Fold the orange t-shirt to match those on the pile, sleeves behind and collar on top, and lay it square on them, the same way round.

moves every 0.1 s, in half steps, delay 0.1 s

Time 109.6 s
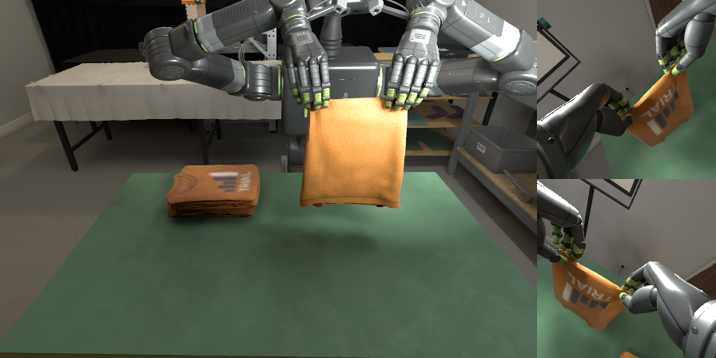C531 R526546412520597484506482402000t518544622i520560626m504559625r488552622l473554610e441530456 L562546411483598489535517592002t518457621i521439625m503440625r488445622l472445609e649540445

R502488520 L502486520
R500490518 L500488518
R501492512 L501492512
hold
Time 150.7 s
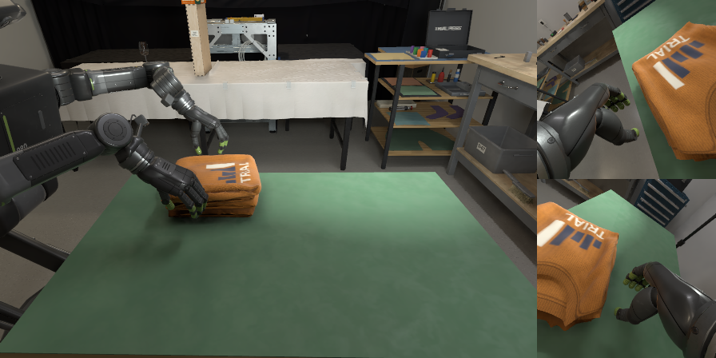C531 R451603405501599514600500494050t515515625i521579626m504580625r487580622l473582609e377559336 L453604481501599486400500493050t515486625i521421625m504420625r488420622l473418609e397564559

R493478495t500497500i500502500m500502500r500502500l500502500 L487466499503502493500m500498500r500498500
R492476493t500498500m500502500 L485464499503502493500t500503500i499498500m500497500r500498500l500498500
R494476493t500498500i500502500m500502500r500502500l500502500 L484464499502502491500i499498500r500498500
R494472491t500498500i500502500m500502500r500502500l500502500 L483464497502502491500t500504500i500496500m500497500r500497500
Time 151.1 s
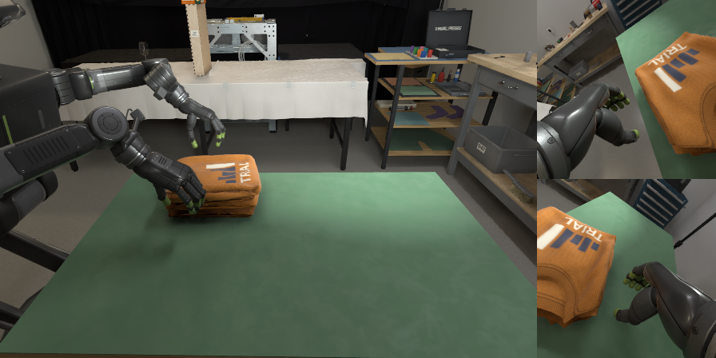C531 R450600403501599514600500494054t515512624i521581626m504581625r487582622l472584609e376557335 L451598481506599488400505494056t515488625i521418625m504418625r487417622l473415609e396561559

R492472491t500497500i500502500m500503500r500503500l500502500 L481464498502502491500i500497500l500498500
R490470492i500502500l500502500 L479468498504502489500t500504500i500496500m500496500r500496500l500496500
R491468494t500498500i500503500m500502500r500502500l500502500 L477472497504502489500
R491466494t500498500m500502500r500502500 L475482497504500489500t500505500i500495500m500495500r500495500l501498500
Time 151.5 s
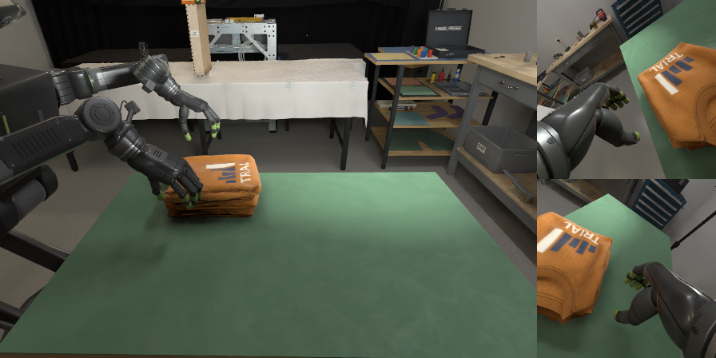C531 R449594402501599514600500494059t515510624i521583626m504584625r487585622l472587609e374555334 L448591480513599490401512495063t515492625i521414626m504414625r487414622l472411609e396559560

R489466494t500497500i500503500m500503500r500503500l500502500 L474490493503500487500t500503500i500497500m500497500r500497500l500498499e500492502
R489464494l501501500 L468498486503502487500t500506500i500495500m500495500r500494500l500496498e505492493
R487464495t501497500i500503500m500503500r500503500l501501500 L465498479505502487500t500503500i500497500m500497500r500497500
R487464495t501497500i500503500m500503500r500503500l500502499 L463500471505500485500t500506500i500494500m500494500r500494500l500493498
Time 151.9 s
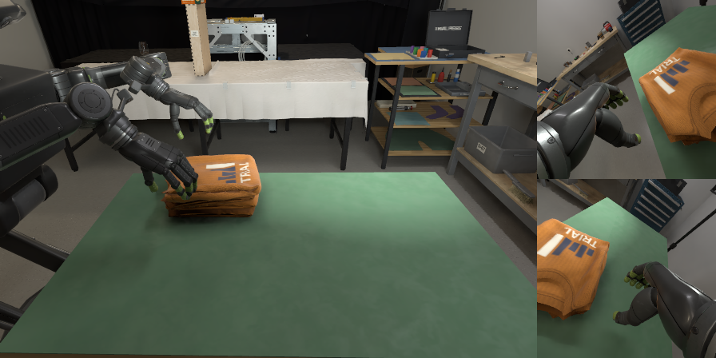C531 R447588400501599514600500494065t514507625i521587626m504587625r487587622l472589609e373553334 L443589479521597492402521496072t515497625i521409626m504410625r487409622l473410609e396557560

R487462497t500497500i500503500m500503500l500503499 L461500461505500485500t500503500i500497500m500496500r500497500l499494498
R485462499498496498500t500496500i500503500m500503500r500503500l500504499 L460502455505500485500t500506500i500494500m500494500r500494500l499493497
R485462499497492496500i500503500m500503500r500503500 L461502453505500485500t500503500i500497500
R484462499497490496500t500496500i500504500m500504500r500504500l499505498 L465504450505500485500t501506499i500496500m500494500r501494500l500495497
